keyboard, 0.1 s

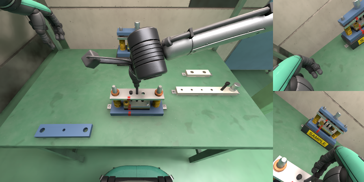R 0 294 273, -2 100 7, 2 -7 100, 7, tips 15 34 124, 24 55 126, 6 58 125, -10 43 56, -22 42 51. L -282 202 384, 0 100 -1, 0 -1 -100, 44, tips 15 -17 124, 24 -76 125, 6 -76 125, -10 -40 66, -21 -39 60. Base. Head 0 44. Camera 465, 0 78 62, 100 0 0

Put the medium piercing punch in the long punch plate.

R> f3 x7 L> x1
